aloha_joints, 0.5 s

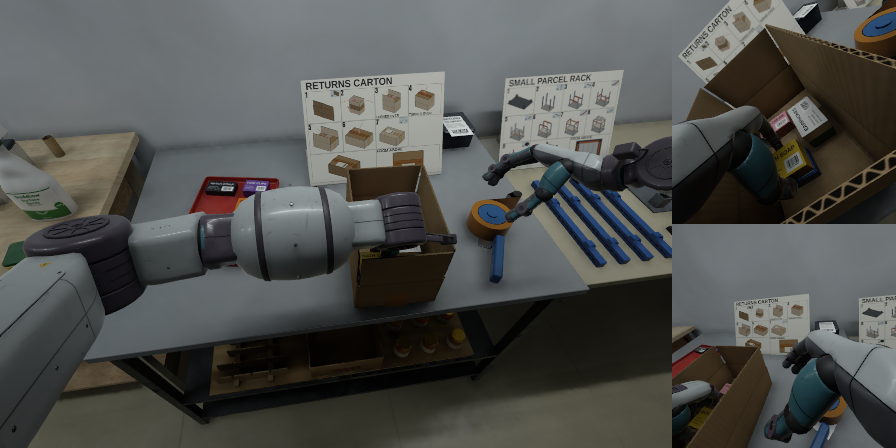R joints 33 86 -31 108 110 -26 18, 627 -420 281, 5 64 -77, 100 -7 1, 91, tips 21 2 154, 30 114 155, 6 113 154. L joints 82 13 -91 101 32 -90 83, 605 -164 120, -11 10 -99, -99 7 12, 30, tips 21 -26 153, 21 -96 154, 9 -55 79. Torso joints 507. Base. Head -8 49. Camera 174 -10 755, 66 -9 -75, -13 -99 0
[1.439, 0.225, -1.582, 1.759, 0.567, -1.570, 1.443, 0.25, 0.021, -0.026, 0.153, 0.021, -0.096, 0.154, 0.009, -0.055, 0.079, 0.572, 1.508, -0.535, 1.890, 1.914, -0.458, 0.315, 0.76, 0.021, 0.002, 0.154, 0.030, 0.114, 0.155, 0.006, 0.113, 0.154, 0.507, 0.000, 0.000, 0.000, -0.131, 0.847]

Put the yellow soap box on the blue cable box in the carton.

[1.485, 0.229, -1.540, 1.810, 0.621, -1.632, 1.435, 0.36, 0.021, -0.016, 0.153, 0.021, -0.102, 0.154, 0.009, -0.055, 0.086, 0.572, 1.511, -0.534, 1.892, 1.917, -0.456, 0.314, 0.76, 0.021, 0.002, 0.154, 0.030, 0.114, 0.155, 0.006, 0.113, 0.155, 0.507, 0.000, 0.000, 0.000, -0.131, 0.847]
